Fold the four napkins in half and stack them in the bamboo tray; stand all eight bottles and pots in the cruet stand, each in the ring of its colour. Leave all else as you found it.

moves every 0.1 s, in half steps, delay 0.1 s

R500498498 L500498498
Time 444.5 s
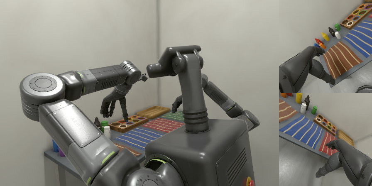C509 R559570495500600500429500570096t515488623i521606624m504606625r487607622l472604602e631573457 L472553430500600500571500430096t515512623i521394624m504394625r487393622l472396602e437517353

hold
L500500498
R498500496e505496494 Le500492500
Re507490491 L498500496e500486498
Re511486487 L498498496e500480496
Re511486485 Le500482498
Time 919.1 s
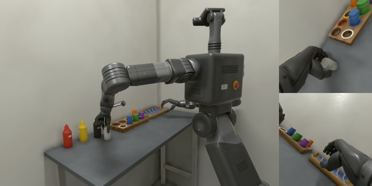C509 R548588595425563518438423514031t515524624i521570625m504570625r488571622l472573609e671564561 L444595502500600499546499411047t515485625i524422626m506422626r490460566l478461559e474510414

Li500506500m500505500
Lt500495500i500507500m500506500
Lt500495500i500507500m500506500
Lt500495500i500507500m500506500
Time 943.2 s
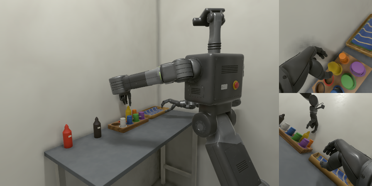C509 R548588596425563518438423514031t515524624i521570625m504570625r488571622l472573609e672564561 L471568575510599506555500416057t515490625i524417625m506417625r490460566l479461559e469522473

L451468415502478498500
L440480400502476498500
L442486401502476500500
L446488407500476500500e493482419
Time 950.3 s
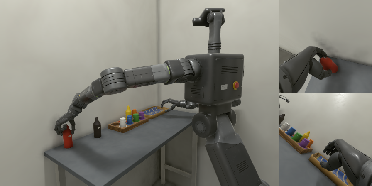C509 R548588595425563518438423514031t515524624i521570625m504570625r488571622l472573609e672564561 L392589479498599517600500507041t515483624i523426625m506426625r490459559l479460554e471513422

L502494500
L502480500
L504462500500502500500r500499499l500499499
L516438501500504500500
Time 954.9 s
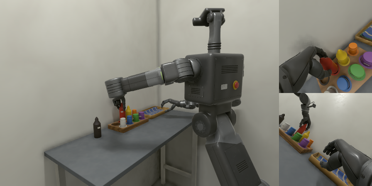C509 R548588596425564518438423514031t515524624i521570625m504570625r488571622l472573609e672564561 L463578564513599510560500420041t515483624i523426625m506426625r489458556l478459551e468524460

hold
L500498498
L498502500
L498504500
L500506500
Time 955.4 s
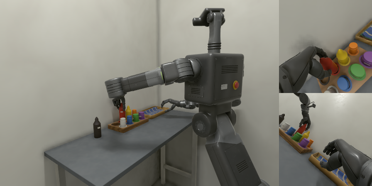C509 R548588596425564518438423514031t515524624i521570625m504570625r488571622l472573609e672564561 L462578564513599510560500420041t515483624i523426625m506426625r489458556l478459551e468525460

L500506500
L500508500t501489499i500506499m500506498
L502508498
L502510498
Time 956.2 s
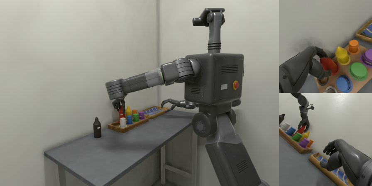C509 R548588596425564518438423514031t515524624i521570625m504570625r488571622l472573609e672564561 L462584564513599510560500420041t515483624i524426625m506427625r489458556l478459551e468527460

L502514500
L502510498
L502508498
L502506498
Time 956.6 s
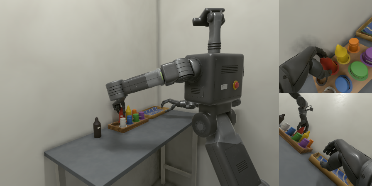C509 R548588596425564518438423514031t515524624i521570625m504570625r488571622l472573609e672564561 L462587564513599510560500420041t515483624i524426625m506427625r489458556l478459551e469528461

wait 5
L502498500
hold
Lt502488498
hold
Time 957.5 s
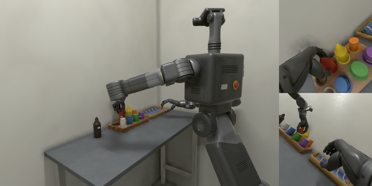C509 R548588596425564518438423514031t515524624i521570625m504570625r488571622l472573609e671564561 L462587564513599510560500420041t515483624i524426625m506427625r489458556l478459551e469529461

hold
hold
L502500498t501492499i499504500m500504499
Lt500497500i500501500m500501500
Lt500501500i500499500m500499500
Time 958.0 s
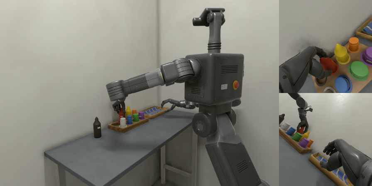C509 R548588596425563518438423514031t515524624i521570625m504570625r488571622l472573609e671564561 L462587564513599510560501420044t516484625i524425625m506426625r489458556l478459551e469529461

Lt500501500i500499500
Lt500501500i500498500m500498500
Lt500502500i500497500m500497500
Lt500505500i500494500m500494500r500501501l500501501
Li500494500m500494500r500501504l500501504
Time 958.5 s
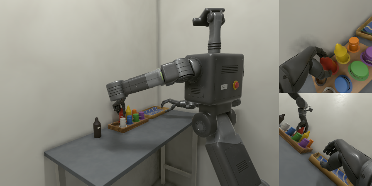C509 R548588596425564518438423514031t515524624i521570625m504570625r488571622l472573609e671564561 L462588564513599510560500420052t516488625i524420625m506421625r490458557l478459552e469529461

Lm500495500l500501503
Lt500501500r500501507l501501506
hold
Lr500501505l501501504
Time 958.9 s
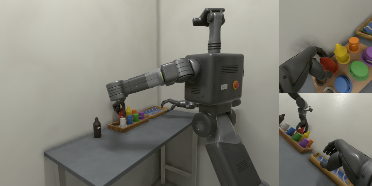C509 R548588596425564518438423514031t515524624i521570625m504570625r488571622l472573609e671564561 L462588564513599510560500420057t516490625i524418625m506418625r490460564l478461558e469529461

hold
L502496498
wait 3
L502482498
L502464498
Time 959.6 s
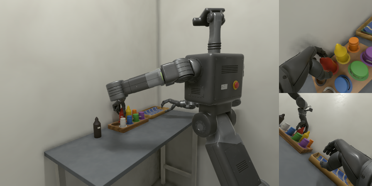C509 R548588596425564518438423514031t515524624i521570625m504570625r488571622l472573609e671564561 L462587564513599510560500420057t515490625i524418625m506418625r490460566l479461559e469528461

L502438500
L502422498
L500420498500498500500
L495430492498496500500i500499500m500499500e493468493
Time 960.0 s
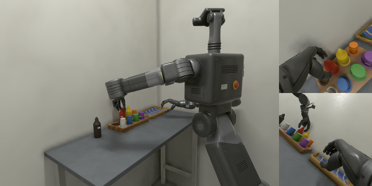C509 R548588596425563518438423514031t515524624i521570625m504570625r488571622l472573609e672564561 L462574564512599510561501421057t516490625i524418625m506418625r490460566l479461559e467524460

L482448470498492500500e492470477
L469462445498488502500
L456478424498486502500
L451486419498486502500
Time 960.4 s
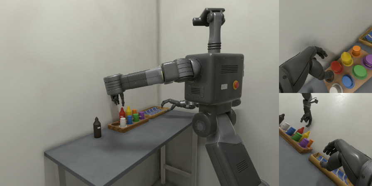C509 R548588596425563518438423514031t515524624i521570625m504570625r488571622l472573609e672564561 L458567557511599510565500424058t516490625i524417625m506417625r490460566l479461559e466519452

L451494421498486502500
L452496426498486502500
L454496428498484502500
L454496430498484502500
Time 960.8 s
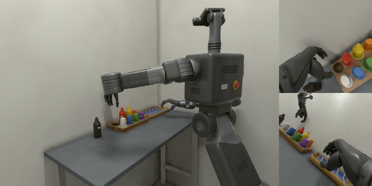C509 R548588596425564518438423514031t515524624i521570625m504570625r488571622l472573609e671564561 L448566542509599510572500431058t516490625i524417625m506417625r490460566l479461559e467516440

L454498430496486502500
L452498430496486502500
L454496432498486502500
L456498434498484502500
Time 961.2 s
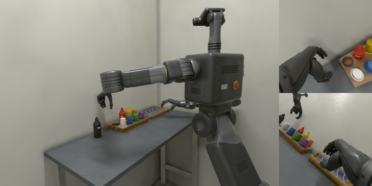C509 R548588596425563518438423514031t515524624i521570625m504570625r488571622l472573609e671564561 L438566529507599508579499438058t516490625i524417625m506417625r490460566l479461559e468514430

L459502438498486502500
L463510443498486502500
L468524451498488502500
L473536460498490502500
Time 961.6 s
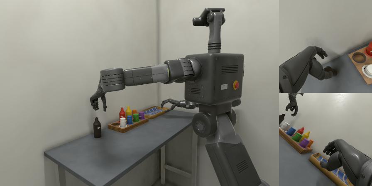C509 R548588595425563518438423514031t515524624i521570625m504570625r488571622l472573609e671564561 L430568516505600508585500447058t516490625i524417625m506417625r490460566l479461559e471511423

L480536470498494502500
L486528479498496502500
L493514489
hold
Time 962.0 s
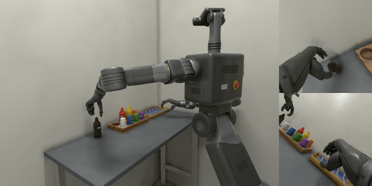C509 R548588595425564518438423514031t515524624i521570625m504570625r488571622l472573609e671564561 L426574511504600507586500450058t516490625i524417625m506417625r490460566l479461559e471512422

L504498500
hold
hold
L502498500
hold
L502498502
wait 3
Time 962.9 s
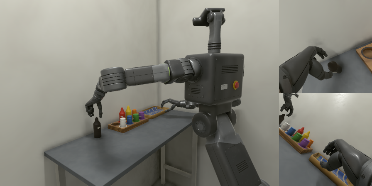C509 R548588595425564518438423514031t515524624i521570625m504570625r488571622l472573609e671564561 L426574511504600507586500450058t516490625i524417625m506417625r490460566l479461559e471512422

L502502500
L504510500
L504522500
L504528500
L502532500
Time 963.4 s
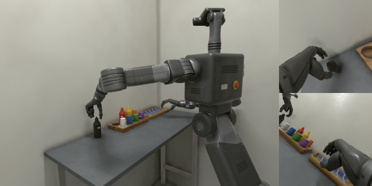C509 R548588595425564518438423514031t515524624i521570625m504570625r488571622l472573609e671564561 L426578511504600507586500450058t516490625i524417625m506417625r490460566l479461559e471513422

L502532500
L502532500
L502532500
L502528500
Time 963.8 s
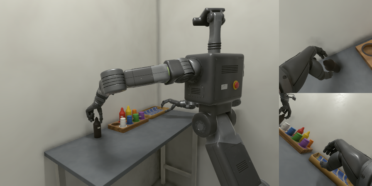C509 R548588595425564518438423514031t515524624i521570625m504570625r488571622l472573609e671564561 L426585511504600507586500450058t516490625i524417625m506417625r490460566l479461559e471515424

L502524500
L502518500
L502512500
L502504502
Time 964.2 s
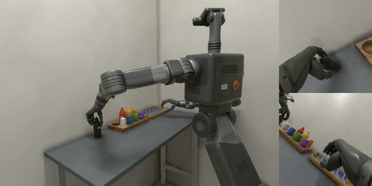C509 R548588595425564518438423514031t515524624i521570625m504570625r488571622l472573609e671564561 L426589511504600507587500450058t516490625i524417625m506417625r490460566l479461559e471516424

hold
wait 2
Lt499495500i500505500m500505500
hold
Li500505500m500505500
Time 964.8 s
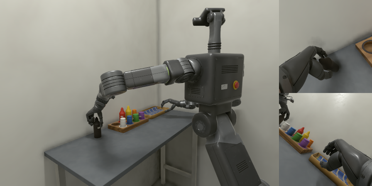C509 R548588595425564518438423514031t515524624i521570625m504570625r488571622l472573609e671564561 L426589511504600507586500450053t515487625i524419625m506419625r490460566l479461559e471516425

Lt500496500i500505500m500504500
Lt500496500i500505500m500504500
Lt500496500i500505500m500504500
Lt500501500i499500500m500504500
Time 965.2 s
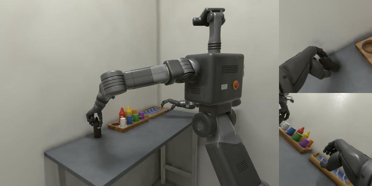C509 R548588595425564518438423514031t515524624i521570625m504570625r488571622l472573609e671564561 L426589511504600507586500450044t515484625i524425626m506425625r490460566l479461559e471516425

Lm500504500
Lt501496500i499503500m501500500
Lt501490498i500505499m500501499r500500498l500500499
Lt501486498i500506499m500503499r500500497l501500497
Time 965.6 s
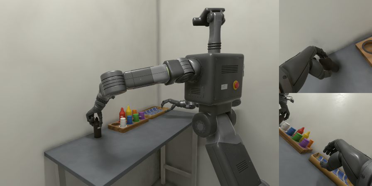C509 R548588595425564518438423514031t515524624i521570625m504570625r488571622l472573609e671564561 L426589511504600507586500450042t515483624i524425625m506426625r490460565l478461559e471516425

hold
Li499507499m500505499r500500497l501499497
Lr500500497l501499497
hold
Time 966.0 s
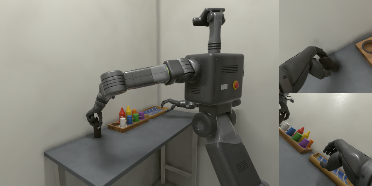C509 R548588595425564518438423514031t515524624i521570625m504570625r488571622l472573609e671564561 L426589511504600507586500450041t515482624i524425625m506427625r490460562l479460555e471516425

Lr500499497l500500498
hold
Lr500499497l500500498
hold
L502496500
L502484500r500499499l500499499
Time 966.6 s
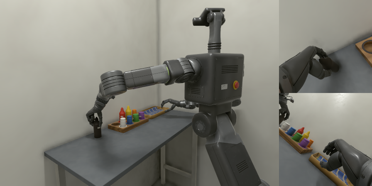C509 R548588595425564518438423514031t515524624i521570625m504570625r488571622l472573609e671564561 L426589511504600507586500450041t515482624i524426625m506427625r490459557l479460552e471516425

L504470500
L505452508
L511440515500504502500r500499499l500499499
L516440525498508502500e495486508
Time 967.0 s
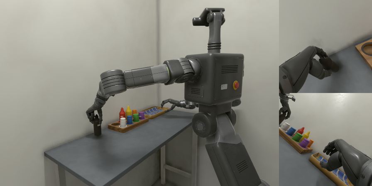C509 R547588595425564518438423514031t515524624i521570625m504570625r488571622l472573609e671564561 L427582512504600507586500449041t515482624i524426625m506427625r490458557l478459551e471514424

L519450532498512500500
L524460542500514500500
L530470549500514500500
L535474555500516500500
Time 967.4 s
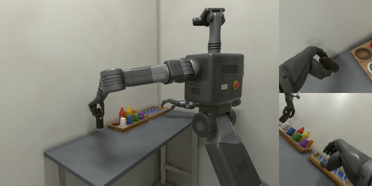C509 R548588596425564518438423514031t515524624i521570625m504570625r488571622l472573609e672564561 L431575520504600506581500442041t515482624i524426625m506427625r490458556l478458551e469514427

L537476557500516500500
L539482558500516500500
L541490560500516500500
L543494560500516500500
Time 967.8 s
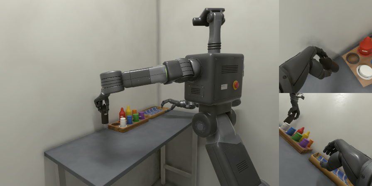C509 R548588596425564518438423514031t515524624i521570625m504570625r488571622l472573609e671564561 L438572531505600505575499434041t515482624i524426625m506427625r490458556l478458551e468516435

L547496564502516500500
L550498567502516500500e494510552
L549500564500516500500
L544500554500516500500
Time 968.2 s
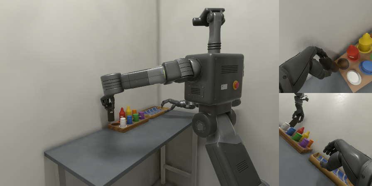C509 R547588596425564518438423514031t515524624i521570625m504570625r488571622l472573609e672564561 L447572544506600505567500426041t515482624i524426625m506427625r490458556l478458551e466518444

L533500541500514500500
L522508524500512500500
L511516511500508500500
L504522500
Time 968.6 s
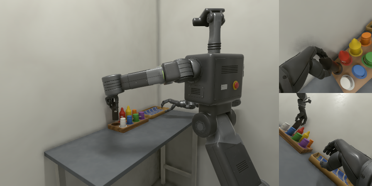C509 R548588596425564518438423514031t515524624i521570625m504570625r488571622l472573609e672564561 L451574550506600504561499421041t515482624i524426625m506427625r490458556l478458551e466520449

L502522498
L502514498
hold
hold
